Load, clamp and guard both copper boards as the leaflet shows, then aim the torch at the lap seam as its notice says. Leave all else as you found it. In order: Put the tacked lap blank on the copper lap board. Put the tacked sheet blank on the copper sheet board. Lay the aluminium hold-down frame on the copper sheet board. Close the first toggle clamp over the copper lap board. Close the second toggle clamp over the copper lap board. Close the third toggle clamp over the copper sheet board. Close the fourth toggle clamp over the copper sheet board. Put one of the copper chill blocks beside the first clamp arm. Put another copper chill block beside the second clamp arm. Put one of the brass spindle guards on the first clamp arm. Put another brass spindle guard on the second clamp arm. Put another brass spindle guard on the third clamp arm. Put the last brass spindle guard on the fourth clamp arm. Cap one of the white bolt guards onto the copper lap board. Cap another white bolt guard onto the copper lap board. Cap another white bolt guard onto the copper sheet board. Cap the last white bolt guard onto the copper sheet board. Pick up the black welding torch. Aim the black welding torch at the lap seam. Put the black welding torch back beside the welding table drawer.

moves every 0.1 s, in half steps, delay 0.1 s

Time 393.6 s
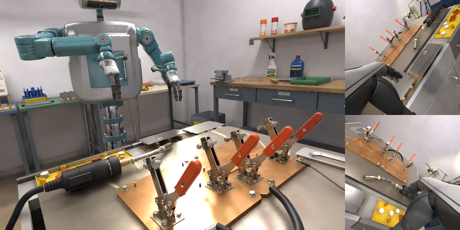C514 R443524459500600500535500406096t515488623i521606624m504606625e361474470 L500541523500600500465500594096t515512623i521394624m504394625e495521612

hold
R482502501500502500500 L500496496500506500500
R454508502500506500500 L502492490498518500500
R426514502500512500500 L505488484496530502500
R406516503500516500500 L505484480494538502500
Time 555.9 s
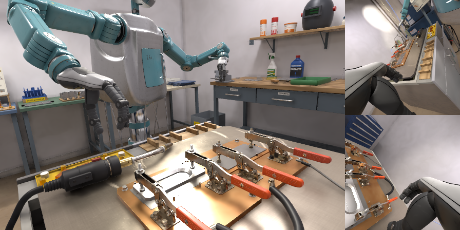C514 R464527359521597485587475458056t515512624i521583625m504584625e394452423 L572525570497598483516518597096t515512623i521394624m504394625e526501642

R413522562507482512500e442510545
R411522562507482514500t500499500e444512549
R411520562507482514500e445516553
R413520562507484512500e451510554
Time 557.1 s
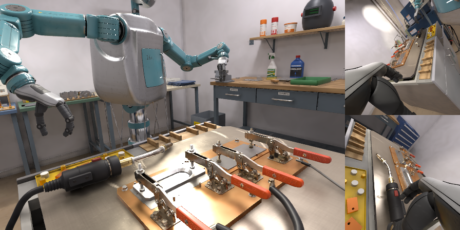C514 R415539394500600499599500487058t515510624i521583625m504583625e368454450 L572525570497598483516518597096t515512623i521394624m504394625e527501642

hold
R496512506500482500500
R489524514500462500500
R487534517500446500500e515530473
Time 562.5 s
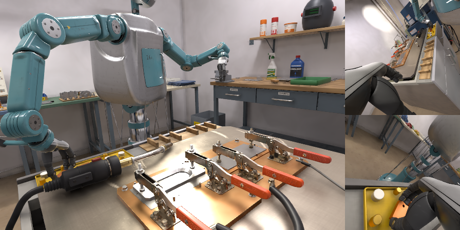C514 R406577405500600500518500598041t516520624i521576625m504577625e406471418 L572525570497598483516518597096t515512623i521394624m504394625e527500643

R528434501500512500500
R564438503500530500500
R588446502500542500500
R596450501500546500500
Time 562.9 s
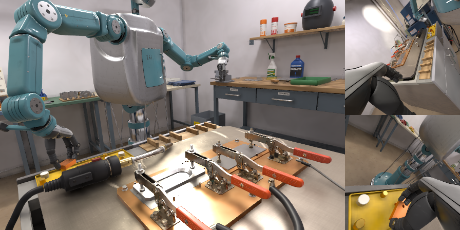C514 R413566405500600500528500596041t515519624i521575625m504576625e406458417 L572525570497598483516518597096t515512623i521394624m504394625e527500643

R600452503502546500500
R602454503502546498500
R602460503500546498500
R604466503500548500500e486492507
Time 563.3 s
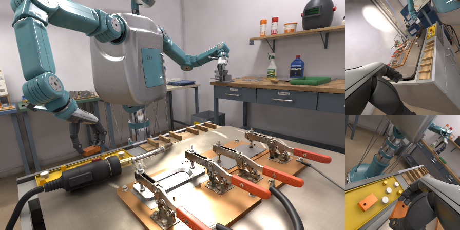C514 R434556406500600500559500581041t515519624i521575625m504576625e404450418 L572525570497598483516518597096t515512623i521394624m504394625e527500643

R606476503500548500500e482510507
R608484503500546498500e492516502
R610488503500546498500e506518494
R610490503500546498500
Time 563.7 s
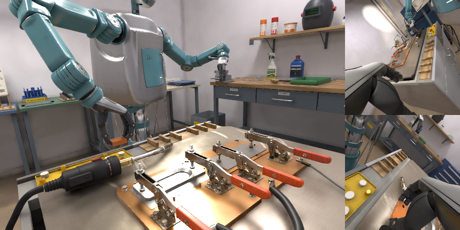C514 R457550406500600500583501556041t515519624i521575625m504576625e401450419 L572525570497598483516518597096t515512623i521394624m504394625e527500643

R606490503500544498500
R598492505500542500500
R592492504500538500500
R586494504500536498500
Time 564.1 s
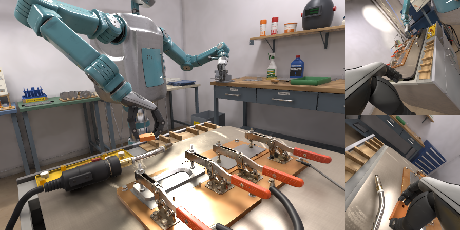C514 R479549407499600500596501527041t515519624i521575625m504576625e406455417 L572525570497598483516518597096t515512623i521394624m504394625e527500643

R582494504500534498500
R584496504500536500500
R596496503500542500500e536592500
R608496501500546498500e552610507
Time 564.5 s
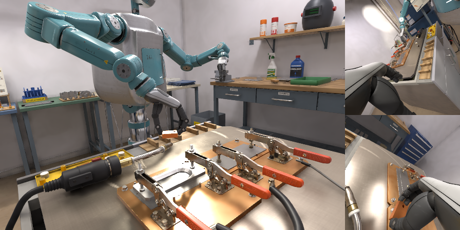C514 R498548408499600500600501501041t515519624i521575625m504576625e411466415 L572525570497598483516517597096t515512623i521394624m504394625e527500643

R608500499498548500500e571610513
R612496499498548500500
R610498501498548500500
R610498503498548500500t503528493i499482496m501490498
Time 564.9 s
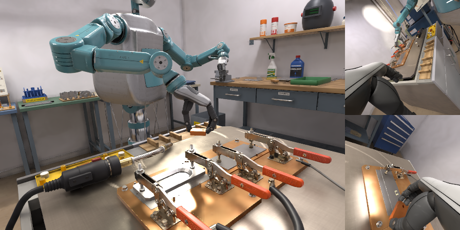C514 R521547408500600501595500468041t515519624i521575625m504576625e426489418 L572525570497598483516517597096t515512623i521394624m504394625e527500643

R610498503498546500500
R610500505498546500500
R608500505498546500500
R596498505498540500500
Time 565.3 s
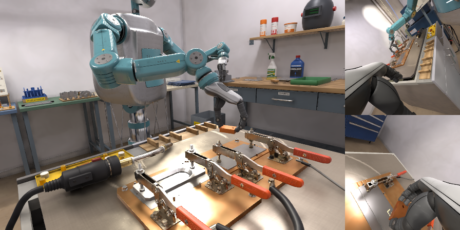C514 R545547408500600500578500437041t515519624i521575625m504576625e452501426 L572525570497598483516517597096t515512623i521394624m504394625e527500643

R574498504498530502500
R546500504498518502500
R518500503500508500500t502527493i500483496
hold
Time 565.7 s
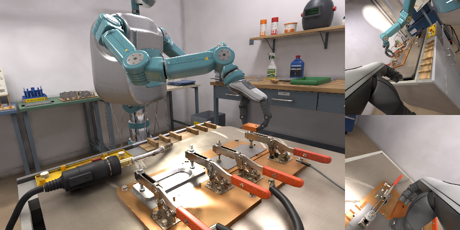C514 R561546409500600500561500421041t515519624i521575625m504576626e473500436 L572525570497598483516517597096t515512623i521394624m504394625e527500643

R498500498498500500500
hold
hold
R500528504
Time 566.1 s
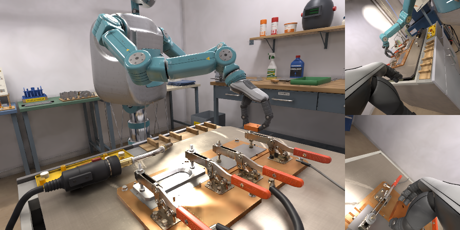C514 R562546409500600499561499420041t515519624i522575625m504576626e473500437 L572525570497598483516518597096t515512623i521394624m504394625e527500643

R502558504
R502572504
R502568502500502500500
R500554502
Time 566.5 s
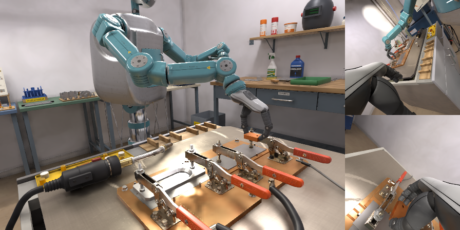C514 R562555409500600500561500420041t515519624i522575625m505576626e474503440 L572525570497598483516518597096t515512623i521394624m504394625e527500643

R500534500
R500516500
hold
hold
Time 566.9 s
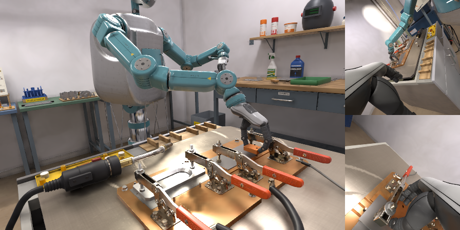C514 R562565410500600500560500420041t515519624i522575625m505576626e476504443 L572525570497598483516518597096t515512623i521394624m504394625e527500643

hold
hold
R500502500
R500506500
R502508500
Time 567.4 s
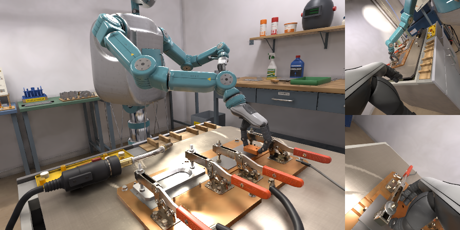C514 R562566410500600500560500420041t515519624i522575625m505576626e476504443 L572525570497598483516518597096t515512623i521394624m504394625e527500643

R500508500
R500506500
hold
hold
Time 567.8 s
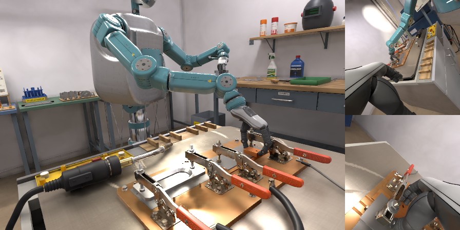C514 R562567410500600500560500420041t515519624i522575625m505576626e476505443 L572525570497598483516518597096t515512623i521394624m504394625e527500643

Rt502520496i499487498m500493498
R500500500t501507499i500496499m500497499
Rt500499500i500501500m500501500
Rt500499500i500501500m500501500
Rt500499500i500502500m500502500
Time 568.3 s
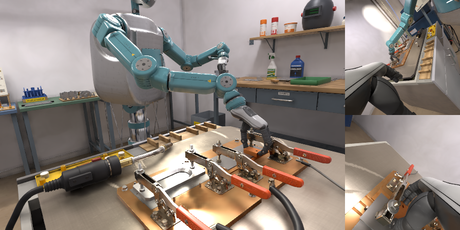C514 R562567410500600500560500420044t515517625i522576625m504577626e476505443 L572525570497598483516518597096t515512623i521394624m504394625e527500643

Rt500498500i500502500m500502500
Rt500494500i500505500m500505500
Rt500492500i500506500m500506500
Rt500495500i500504500m500504500
hold
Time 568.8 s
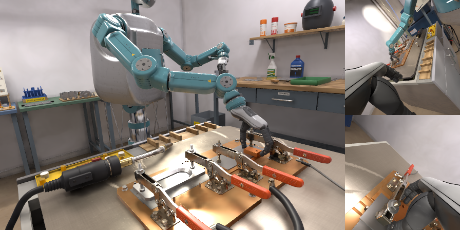C514 R562567410500600500560500420057t515510625i522582625m504583626e476505443 L572525570497598483516518597096t515512623i521394624m504394625e527500643

R500494500
R500468500t500501500e491490482
R500438500e485484473
R492414500e480482467
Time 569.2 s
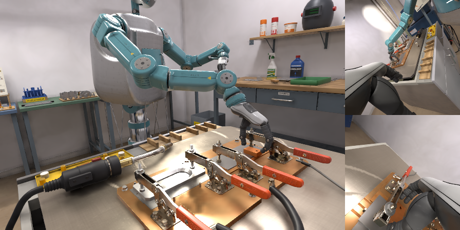C514 R562562410500600499560499420058t515510625i522583625m504583626e476504442 L572525570497598483516518597096t515512623i521394624m504394625e527500643

R480408501502502500500
R446436503502514500500
R412472504500526502500
R394494503500530502500
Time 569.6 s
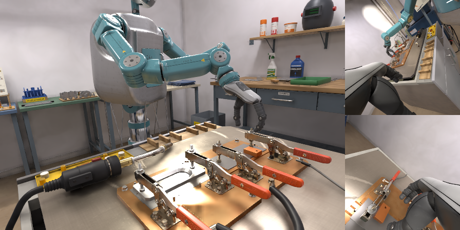C514 R554547410501600500554499416058t515511625i522583625m504583626e469502435 L572525570497598483516518597096t515512623i521394624m504394625e527500643

R392500505502530502500
R392504505502530502500
R392504503500530502500e421504480
R392504503500530502500e421498482
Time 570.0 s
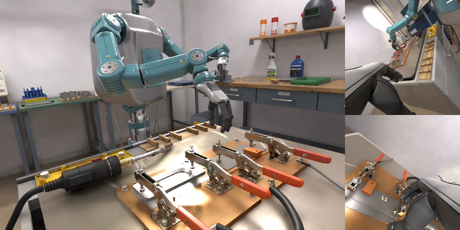C514 R531547411500600500535500406058t515511625i522583625m504583626e451506430 L572525570497598483516518597096t515512623i521394624m504394625e527500643

R392504505502530502500e423494486
R392504505502530502500e422492488
R390504505500532502500e422486490
R392506505500532502500
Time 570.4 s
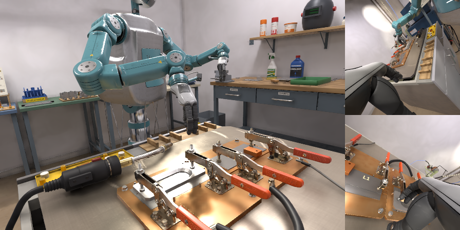C514 R508547412500600500514500401058t515511625i522583625m504583626e434505427 L572525570497598483516518597096t515512623i521394624m504394625e527500643

R392508503502530502500
R392510503502530502500
R392512505500530502500
R392512505500530500500e426446494
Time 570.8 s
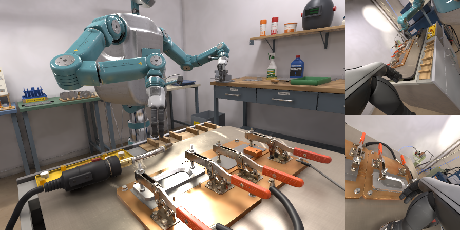C514 R485548413500600500492500400058t515511625i522583625m504583626e417499425 L572525570497598483516518597096t515512623i521394624m504394625e527500643

R392512503500530500500e432434493
R398512503500530502500e440434493
R404514503502528502500e452434496
R404518503502528502500e445456513
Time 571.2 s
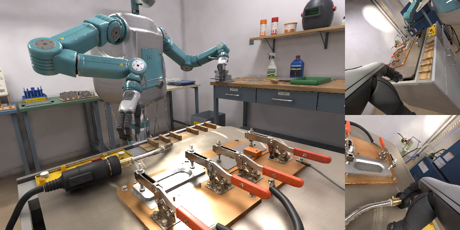C514 R463551414501600500471500404058t515511625i522583625m504583626e402487424 L572525570497598483516518597096t515512623i521394624m504394625e527500643

R400524505500528502500e432486537
R396532505500530502500e425504554
R398536503500530502500e425512566
R402540501500530500500e428530587
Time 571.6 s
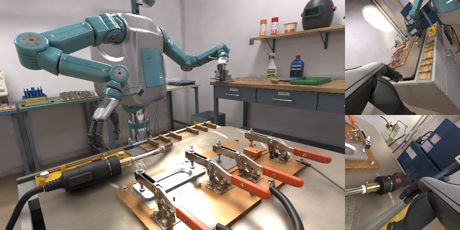C514 R442557415500600501451501413058t515511625i522583625m504583626e388482431 L572525570497598483516518597096t515512623i521394624m504394625e527500643

R404546503498528500500e435546605
R418546504498526502500e453548598
R438542505500520502500e475532565
R464528502500512502500
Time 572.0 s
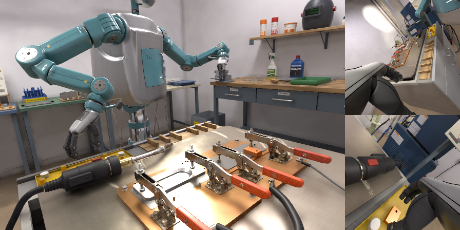C514 R423566416500600501435501424058t515511625i522583625m504583626e375489451 L572525571497598483516518597096t515512623i521394624m504394625e527500643

hold
hold
hold
R504522500
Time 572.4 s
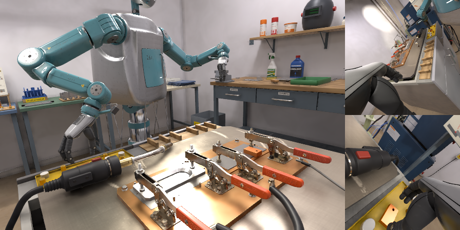C514 R420568416500600500432500427058t515511625i522583625m504583626e373491455 L572525570497598483516518597096t515512623i521394624m504394625e527500643

R506542498500500498500
R504542498
R502532500
R500518502
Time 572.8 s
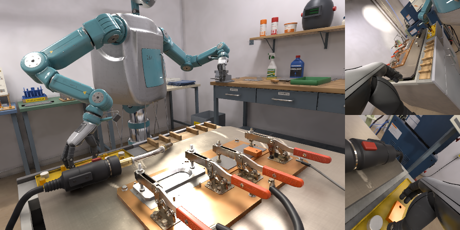C514 R420576416500600501432501427058t515511625i522583625m504583626e375495455 L572525570497598483516518597096t515512623i521394624m504394625e527500643

hold
R500500500
hold
Rt500502500i499497500m500497500
Rt500508500i499491500m500491500
Rt500511500i500488500m500488500
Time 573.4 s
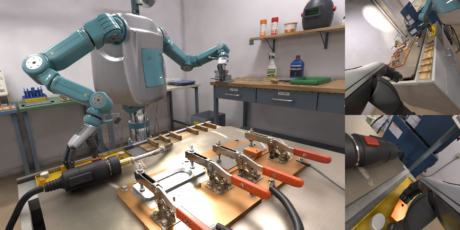C514 R421577416500600501432501427055t515512625i521581625m504582626e376496455 L572525570497598483516518597096t515512623i521394624m504394625e527500643

Rt500511500i500490500m500493500
Rt500503499i500498499m500499499
Rt501514497i500493498m500497498
Rt502524494i499486496m500493497
Rt502526493i499484496m500491497
R500494498t502527493i499481496m500489497
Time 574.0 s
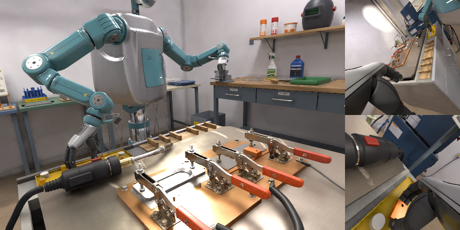C514 R421577416500600501432501427042t516518624i521575625m504576625e376496455 L572525570497598483516518597096t515512623i521394624m504394625e527500643

R502470498i500481496e496484492
R510444498500498502500e493474486
R538434496500486500500m500490498e503476472
R567438489500474500500e518484457
